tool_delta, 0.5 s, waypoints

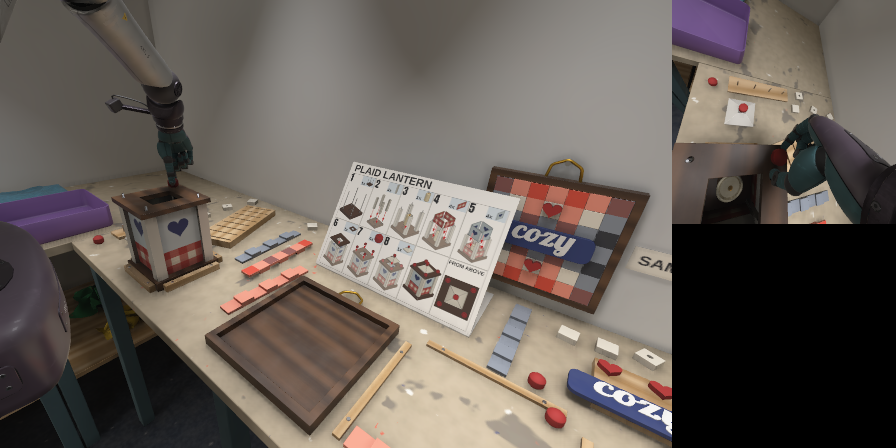R -417 253 803, 9 97 -24, -36 25 90, 20, tips 16 21 124, 15 69 124, 6 44 70, -10 41 61, -22 40 56. Base. Camera 466, 2 41 91, 100 -4 0

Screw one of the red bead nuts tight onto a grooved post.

R500494479496489456503t501500500i499504501m500500504r500501504l500500502 B500500500
